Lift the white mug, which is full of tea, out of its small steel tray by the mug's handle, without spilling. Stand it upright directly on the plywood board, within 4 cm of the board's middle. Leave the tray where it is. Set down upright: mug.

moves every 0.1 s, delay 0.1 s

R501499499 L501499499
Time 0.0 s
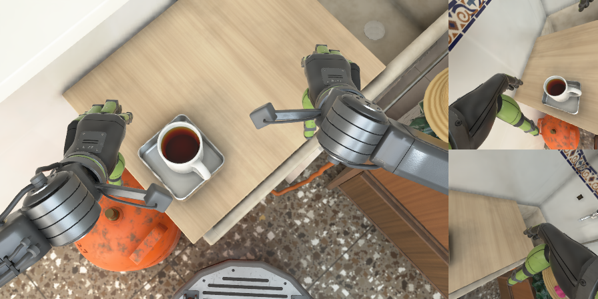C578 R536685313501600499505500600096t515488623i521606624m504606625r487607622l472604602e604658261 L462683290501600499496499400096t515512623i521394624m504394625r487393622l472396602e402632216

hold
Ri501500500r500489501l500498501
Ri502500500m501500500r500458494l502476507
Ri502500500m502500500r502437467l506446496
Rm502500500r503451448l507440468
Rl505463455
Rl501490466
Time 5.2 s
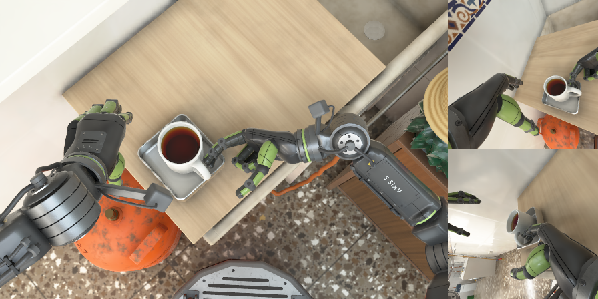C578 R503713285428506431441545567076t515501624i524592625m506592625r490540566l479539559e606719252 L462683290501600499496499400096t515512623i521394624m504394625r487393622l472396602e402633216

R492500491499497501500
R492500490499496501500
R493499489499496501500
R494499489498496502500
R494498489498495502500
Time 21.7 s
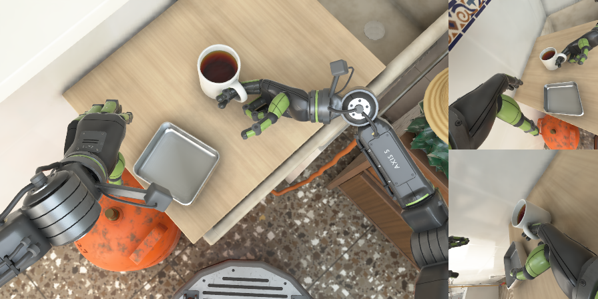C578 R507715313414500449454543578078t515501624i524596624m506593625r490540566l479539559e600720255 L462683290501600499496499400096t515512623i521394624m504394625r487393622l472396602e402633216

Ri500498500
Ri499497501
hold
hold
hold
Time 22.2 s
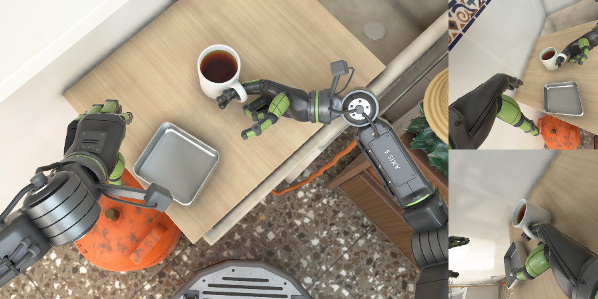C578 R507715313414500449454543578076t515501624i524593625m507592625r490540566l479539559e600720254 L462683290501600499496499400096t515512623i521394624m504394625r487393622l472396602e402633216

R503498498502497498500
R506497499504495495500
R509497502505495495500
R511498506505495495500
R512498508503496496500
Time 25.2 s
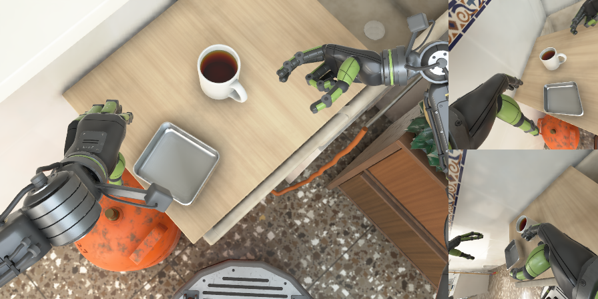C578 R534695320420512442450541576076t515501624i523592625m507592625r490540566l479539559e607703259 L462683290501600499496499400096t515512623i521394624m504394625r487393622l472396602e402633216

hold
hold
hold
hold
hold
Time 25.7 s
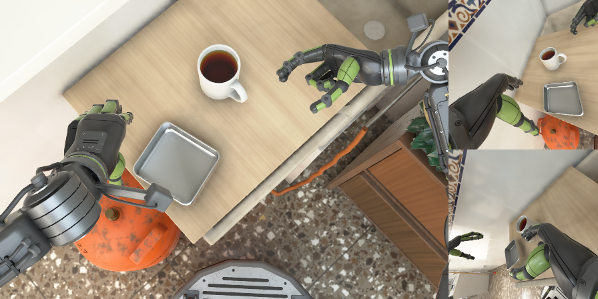C578 R534695320420512442450541576076t515501624i523592625m507592625r490540566l479539559e607702259 L462683290501600499496499400096t515512623i521394624m504394625r487393622l472396602e402633216

hold
hold
hold
hold
hold
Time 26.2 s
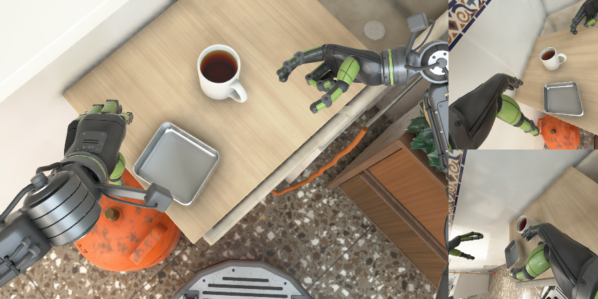C578 R534695320420512442450541576076t515501624i523592625m507592625r490540566l479539559e607702259 L462683290501600499496499400096t515512623i521394624m504394625r487393622l472396602e402633216

hold
hold
hold
hold
hold
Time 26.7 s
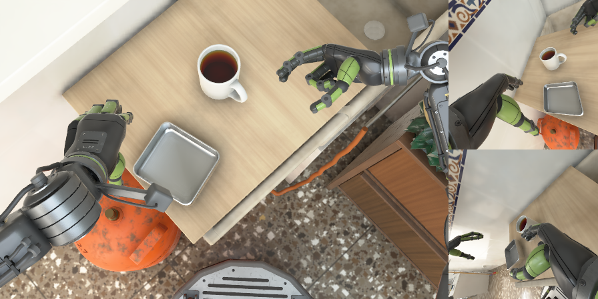C578 R534695320420512442450541576076t515501624i523592625m507592625r490540566l479539559e607702259 L462683290501600499496499400096t515512623i521394624m504394625r487393622l472396602e402633216

done
